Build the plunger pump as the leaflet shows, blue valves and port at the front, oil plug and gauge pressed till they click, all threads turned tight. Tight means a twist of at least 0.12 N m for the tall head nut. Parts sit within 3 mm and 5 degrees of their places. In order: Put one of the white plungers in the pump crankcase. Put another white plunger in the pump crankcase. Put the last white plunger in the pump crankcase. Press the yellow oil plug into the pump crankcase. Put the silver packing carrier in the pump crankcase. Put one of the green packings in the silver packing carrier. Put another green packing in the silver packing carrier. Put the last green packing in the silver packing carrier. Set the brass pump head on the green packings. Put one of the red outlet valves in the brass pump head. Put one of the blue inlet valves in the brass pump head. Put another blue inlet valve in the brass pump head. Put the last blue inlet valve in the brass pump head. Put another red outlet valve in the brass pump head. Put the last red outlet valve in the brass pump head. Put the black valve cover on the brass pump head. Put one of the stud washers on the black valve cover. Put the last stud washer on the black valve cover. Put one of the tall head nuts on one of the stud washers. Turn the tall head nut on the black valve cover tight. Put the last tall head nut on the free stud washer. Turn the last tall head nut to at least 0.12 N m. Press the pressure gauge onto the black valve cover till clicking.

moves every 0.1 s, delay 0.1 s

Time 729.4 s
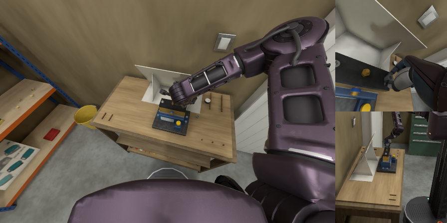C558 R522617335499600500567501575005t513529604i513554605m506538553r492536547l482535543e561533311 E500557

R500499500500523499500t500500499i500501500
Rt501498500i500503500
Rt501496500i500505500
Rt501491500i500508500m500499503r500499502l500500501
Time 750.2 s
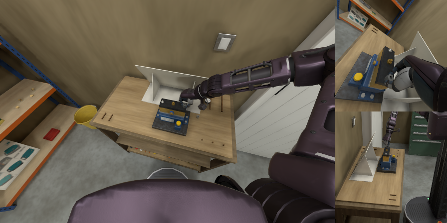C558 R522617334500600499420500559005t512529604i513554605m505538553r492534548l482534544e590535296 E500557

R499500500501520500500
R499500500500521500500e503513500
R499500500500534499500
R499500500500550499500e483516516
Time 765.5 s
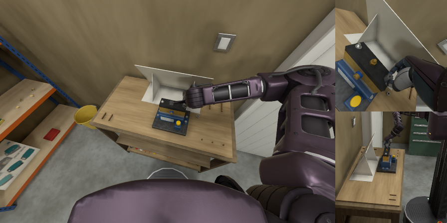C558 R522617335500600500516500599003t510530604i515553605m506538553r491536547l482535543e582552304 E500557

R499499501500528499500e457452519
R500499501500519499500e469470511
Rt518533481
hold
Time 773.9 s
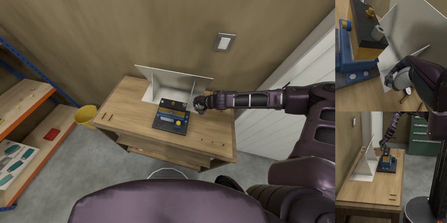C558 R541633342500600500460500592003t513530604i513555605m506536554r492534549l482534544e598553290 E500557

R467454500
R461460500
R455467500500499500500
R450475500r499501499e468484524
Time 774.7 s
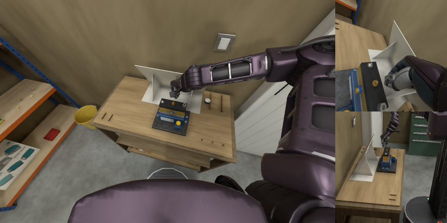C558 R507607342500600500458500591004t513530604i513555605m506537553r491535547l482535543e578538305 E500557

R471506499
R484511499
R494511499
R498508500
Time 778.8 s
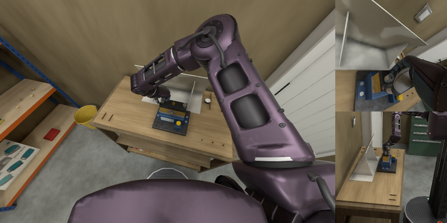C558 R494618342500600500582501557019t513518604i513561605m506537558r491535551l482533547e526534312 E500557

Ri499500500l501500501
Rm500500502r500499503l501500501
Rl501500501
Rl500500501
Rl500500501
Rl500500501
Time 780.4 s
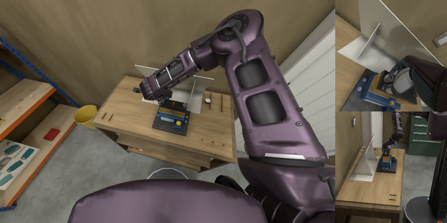C558 R494617342501600500535500594019t513518604i512561605m506537563r491533555l482532549e537533313 E500557

R500499499500442501500
R499499499500442500500e550506492
R499499498500443500500e541503491
R499499499500452501500e525500493
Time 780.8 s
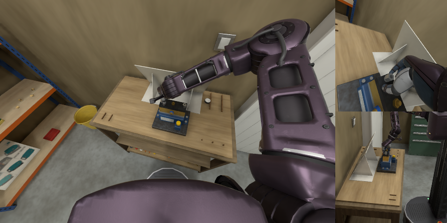C558 R494617341501600500455501589019t513518604i512561605m506537563r491533555l482532549e558536312 E500557

R499499500500462501500
R498500499499468501500
R498499498499473501500e464461497
R499497501501484501500e469470497
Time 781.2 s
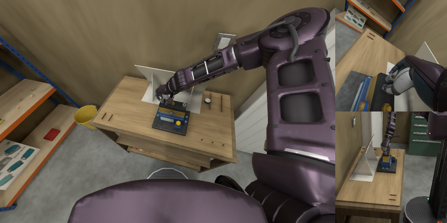C558 R494617341501600499415501553019t513518604i512561605m506537563r491533555l482532549e561531310 E500557

Re486488498
R500499500500499500500e497499500
R500500499
hold
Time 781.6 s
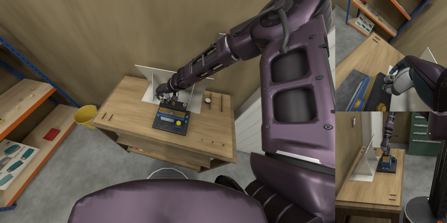C558 R494617342500600500411500545019t513518604i512561605m506537563r491533555l482532549e554524309 E500557

hold
hold
hold
hold
R499500501501496499500e512510501
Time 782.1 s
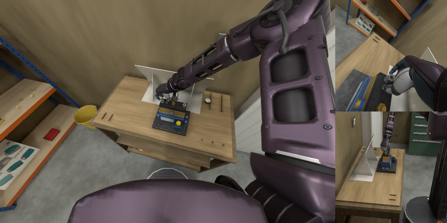C558 R494617342500600500411500545019t513518604i512561605m506537563r491533555l482532549e554524309 E500557

R498500500501492500500e525521502
R499500498500489500500e530529502
R500499498500488500500
R499499499500488500500
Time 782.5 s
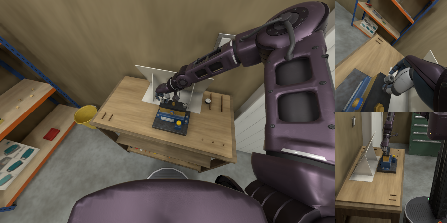C558 R494617342500600501407500537019t513518604i512561605m506537563r491533555l482532549e561531310 E500557

R499499499500489500500
R499500499500489500500
R499499499500489500500
R499499500500483500500
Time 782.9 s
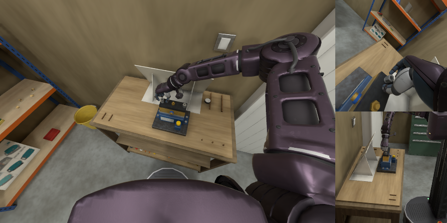C558 R494617342500600500402500521019t513518604i512561605m506537563r491533555l482532549e568542310 E500557

R498499499500470500500e497528503
R499500499500458500500
R498499500500453500500
R498499499500461500500
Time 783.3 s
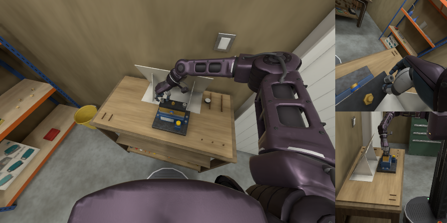C558 R494616342500600500402500482019t513518604i512561605m506537563r491533555l482532549e566552311 E500557

R498499498500478500500
hold
hold
hold
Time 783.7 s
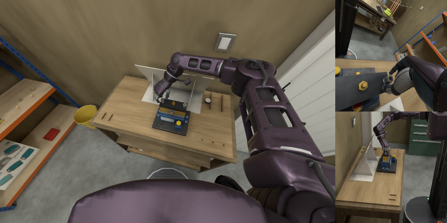C558 R494616342499600500414499449019t513518604i512561605m506537563r491533555l482532549e560557313 E500557

hold
hold
hold
hold
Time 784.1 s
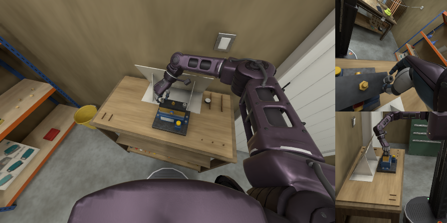C558 R494616342500600500414500449019t513518604i512561605m506537563r491533555l482532549e560557313 E500557

R499500500
R500500502t500505500i500496500
hold
Rt500505500i500495500
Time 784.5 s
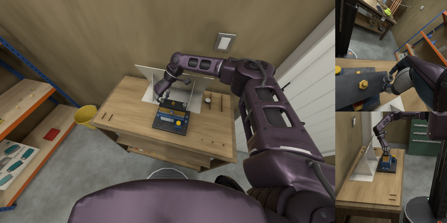C558 R494616342500600500414500449014t513521604i512558605m506537563r491533555l482532549e559557313 E500557

Rt500504500i501495500
Rt500504500
Rt500504500i501495500
Rt500504500i499500500
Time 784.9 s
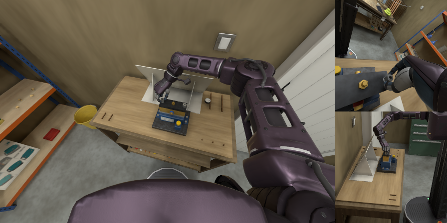C558 R494616342500600500414500449008t513525604i513555605m506537563r491533555l482532549e559557313 E500557

Rt500504500
Rt500501499i500497499
Rt500505498i501491498m500500499
Rt500509497i502486496m500500497r500500498l501501498
Rt501511496i503485495
Rm500500497r500500497
Ri502487496m500500497l500500498
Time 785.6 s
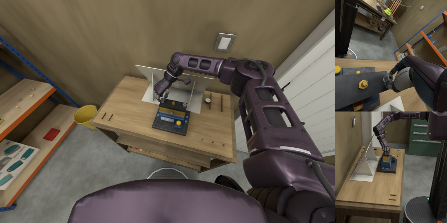C558 R494616342500600500414500449004t513528604i513553605m506537560r492533553l482533548e560557313 E500557

Rt501511497r500500498e501511499
Rm500500497r500500498l500500498e502516498
R500499499500503500500e504518497
R500499499501522499500m500500497r500500498l500501498e521512492
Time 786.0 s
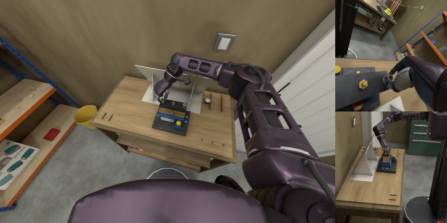C558 R494616342500600500413500450004t513528604i513553605m506537556r492533551l482533545e560563312 E500557

R500500499501544499500
R500499498501552501500
R500499498500548501500m500501498r500501498l500501499
R499499499500544501500
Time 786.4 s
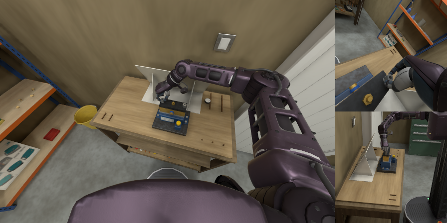C558 R494616343501600501400501503004t513529604i513554605m506537554r492533549l482534544e570563309 E500557

R499500498500542501500e508480498
R499500497500541501500
R499500497500543500500
R499500498500550500500r500501499
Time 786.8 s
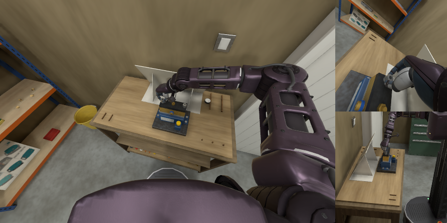C558 R494617342501600500419501558005t512529604i513554605m506538553r492534548l482535543e575556308 E500557

R499499498501558500500e477511509
R498499498501562500500e463493515
R498500498500562500500e447470519
R498500499500562500500
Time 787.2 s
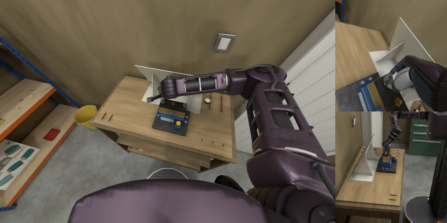C558 R494617342499600499497501600005t512528604i513553605m506538553r492535547l482535543e561555313 E500557

R499500499500562499500e419436506
R500499500500563498500e417446496
R500499500500560498500t502508498i502490497r500501500e429468490
R500499500500539499500t500503499i500497499e457487492
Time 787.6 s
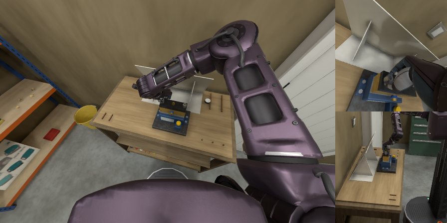C558 R494617342499600500566500575005t512528604i513553605m506538552r492535547l482535543e538537314 E500557

R500499499500516499500t500499500i500502500r500499500
R501499499t501498500i500504500r500499500
Rt501496500i500505500
Rt501491500i500507500m500499504r500500503l500500501
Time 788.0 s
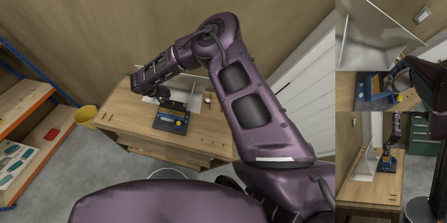C558 R494616342500600501582500557010t512525605i513556605m506538552r492535547l482535543e527534312 E500557

Rt501491500i499504500m500498506r500499503l501498503
Rt501495500m499499507r500499506l501498504
Rt500499500m499500505l500499502
Rm500500504r500499503l500500501
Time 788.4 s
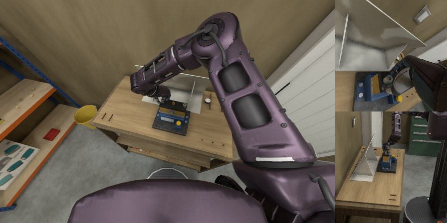C558 R494616342500600501582500557019t513517604i512561605m505536559r492534552l482533547e527533312 E500557

R499500499500497500500m500500502r500500502l500500501
R500500499500478500500e518501503
R500499499500456500500l500500501
R500499498500444500500r500500501l500500501e542494502
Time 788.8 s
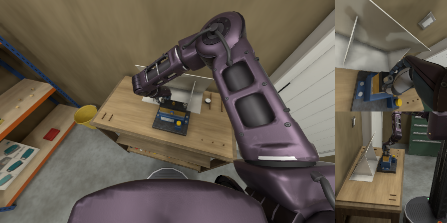C558 R494616342500600500569500573019t513517605i512561605m505536562r492533555l482533548e530533312 E500557

R501499497500442500500l500500501e552504502
R500500497500442500500l500500501e560515501
R500500498500442500500l500500501
R500500499500442500500l500500501e549506492
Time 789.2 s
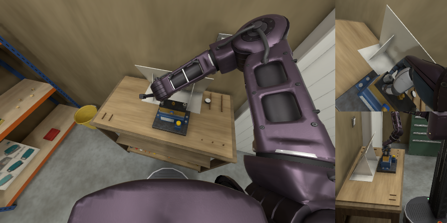C558 R494617342501600500494500600019t513517605i512561605m505536562r492533555l482533549e549535313 E500557

R499500499500445501500e532496491
R499499500500459501500
R499498500500476501500
R498500499500486500500
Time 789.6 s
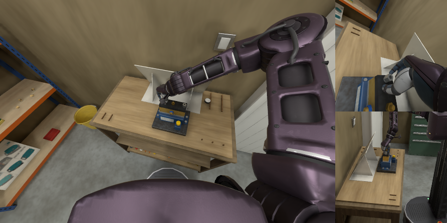C558 R494616342500600501434500575019t513517605i512561605m505536562r492533555l482533550e562533310 E500557

R499500500500489500500
R500500500499489500500
R500500499500489500500
R499499499500488500500
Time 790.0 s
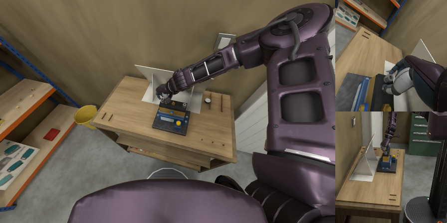C558 R494616342500600500422500563019t513517605i512561605m505536562r492533555l482533550e561530309 E500557

R499500499500488500500
R499500499499488499500e484487499
R499499500500489499500e490493500
R498498502502490500500e506506501
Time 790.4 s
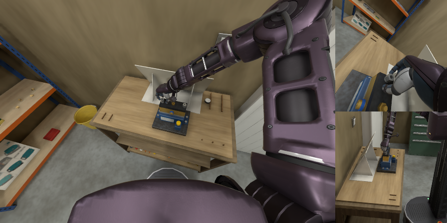C558 R494617342501600500412501547019t513517605i512561605m505536562r492533555l482533550e555525309 E500557

R498500500501490500500e521520502
R500500498499489500500e528529502
R500499498499488500500
R499499499500488500500
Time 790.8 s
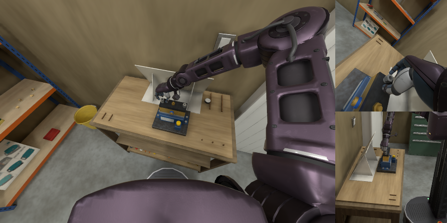C558 R494616342500600500406500535019t513517605i512561605m505536562r492533555l482533550e561531310 E500557

R499500499501489500500
R499500499500489500500
R499500499500489500500
R499500499500489500500
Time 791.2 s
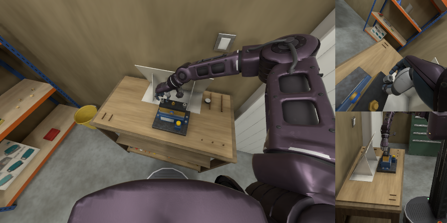C558 R494616342500600500402500520019t513517605i512561605m505536562r492533555l482533550e568541310 E500557

R499500499500490500500
R499500499500481500500
R499500500500464499500
R499500500500455500500
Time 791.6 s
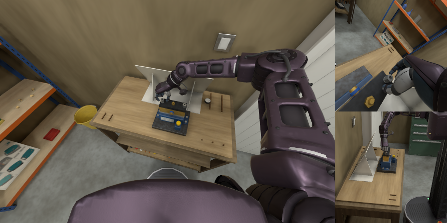C558 R494616343501600500401501488019t513517605i512561605m505536562r492533555l482533550e567552311 E500557

R498499500500460500500
R498499499500473500500
R499499498500487500500
hold
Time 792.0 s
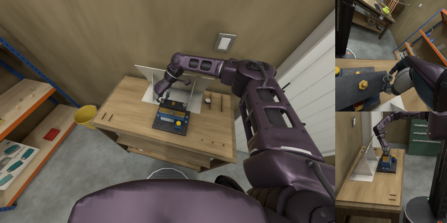C558 R494616342500600500414500450019t513517605i512561605m505536562r492533555l482533550e561558312 E500557

R500500499
R499500500e498497501
Re498497501
hold
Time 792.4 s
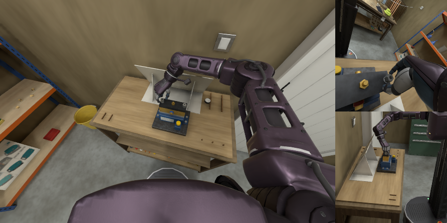C558 R494616342500600500414500449019t513517605i512561605m505536562r492533555l482533550e559558313 E500557

hold
hold
Rt500505500i500495500
hold
Rt500505500i500494500
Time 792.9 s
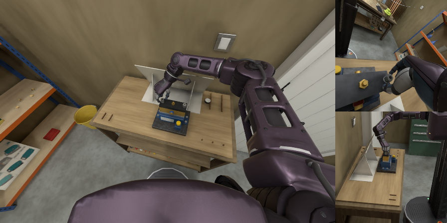C558 R494616343500600500414500449015t513520605i512559605m505536562r492533555l482533550e559557313 E500557

Rt500505500i500494500
Rt500504500i500499500
Rt500504500
Rt500504500
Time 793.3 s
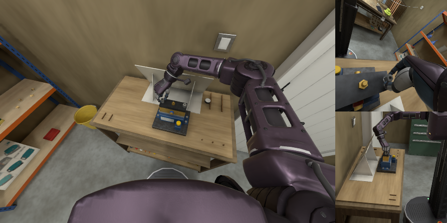C558 R494616343500600500414500449007t513526605i513556606m505536562r492533555l482533550e559557313 E500557

Rt500505500
Rt500501500i500497500
Rt500504498i501492498
Rt501509496i502487496m500500498r500500498l501500498
Rt501510496i502487496m500500497
Rt501506498i501493498r500500497
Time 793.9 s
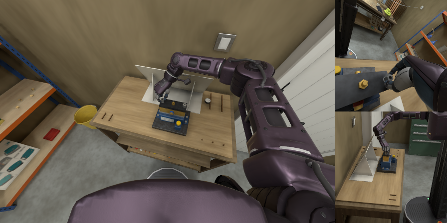C558 R494616342500600500414500449005t512528604i513554605m505536561r492533554l482533549e559557313 E500557

Rt501505499i501495499m500500497l500500498e500505500
Rr500500498e501511499
R500500499501511499500t501505499m500500498r500500498l500500498
R500500499501534499500m500501498r500501498l500501499
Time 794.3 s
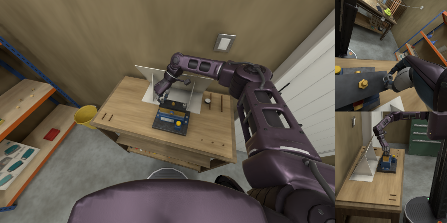C558 R494617343500600500413500450005t513528604i513555606m505536557r492533552l482533546e560560313 E500557

R499499498501548500500i500493498l500501499
R500499498500546501500t500506499i500491498l500501499
R499500498500541501500t501508498i501490497m500500499r499501499l500501499
R499500498500537501500t501509497i502489497m500500498r499501498l500501498e504466498
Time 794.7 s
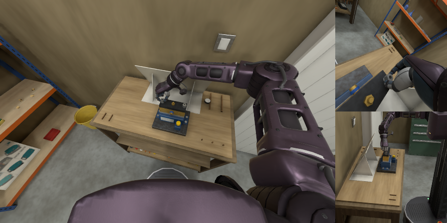C558 R494617343501600500401501515005t513528604i513555605m505537555r492534550l482534545e571553309 E500557

R499500498500534501500t501510497i502488497
R499500497500532501500t501511496i502487496m500500498r500501498
R499500497500531500500
R499500498500533500500r500501499
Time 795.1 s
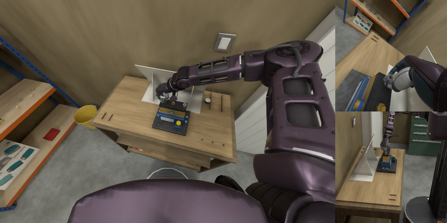C558 R494616342501600500418500557004t512529604i513554605m505537553r491536548l482535543e571544309 E500557

R498500498500544500500e494517504
R498499498500555500500
R498499499500561500500e467511512
R498500499500562500500e450487513
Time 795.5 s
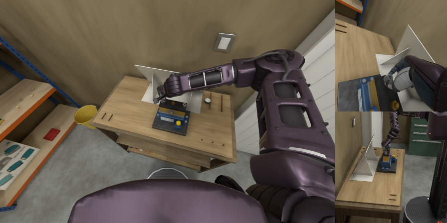C558 R494616342500600499464501593004t513529604i513554605m505537553r491536547l482535543e568549310 E500557

R498500499501563499500e434467511
R499499500501563499500e427461504
R499499500500563499500e426464496
R500499500500559499500t502509498i501491498e433476491
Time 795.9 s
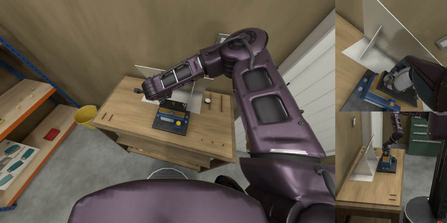C558 R494617342499600500549500587005t512528604i514553605m505537553r491536547l482535543e545540314 E500557

R499498500500539499500t501504499i500498499e458488492
R499499500500516499500t501500500i500502500
Rt501498500i500504500
Rt501496500i500506500
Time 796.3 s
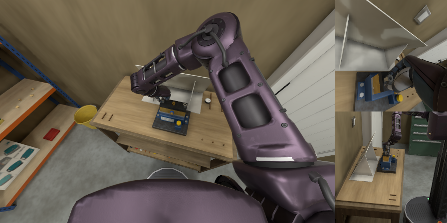C558 R494616342500600501582500557009t512525604i513555605m505537553r491536547l482535543e527534312 E500557

Rt501492500i500506500m500499504r500500501l500498502
Rt501492500m500500505r500498505l500499502
Rt500495500i499502500m500500505r500499504l500499505
R500499498500496500500t500499500m500500505
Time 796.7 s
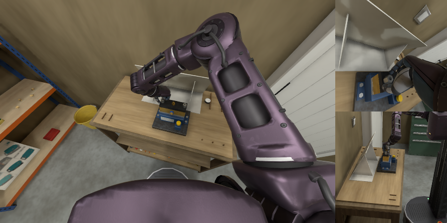C558 R494616342500600501582500557018t513518604i513561605m505537557r492535550l482534545e527534312 E500557

R500500498500477500500m500500504r500499503e519499503
R501500498500456500500m500500503
R500500498499445500500r500499503l501500501e541494502
R500499498499442500500m500500501e552504502
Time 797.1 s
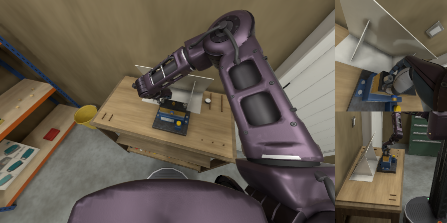C558 R494617342500600500553500585019t513518604i513561605m505537562r492534554l482534548e533533312 E500557

R500499498500442500500e560513500
R500500498501442501500l500499501
R500500498500442501500e549506492
R500499499500445500500
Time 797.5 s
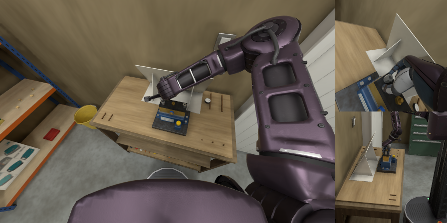C558 R494616342500600500474500596019t513518604i513561605m505536562r492533555l482533550e554535312 E500557

R499499500500460500500e515491494
R499499500500476501500
R498500499500486501500
R499500500500488500500
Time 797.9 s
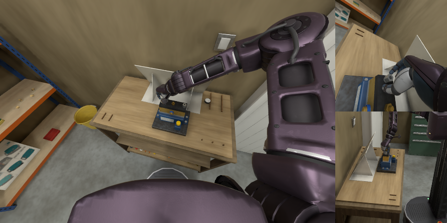C558 R494617342500600500430500571019t513518604i513561605m505536562r492533555l482533550e562533310 E500557

R499500500500488500500
R499499499500488500500
R499500499500488500500
R500500499499488499500
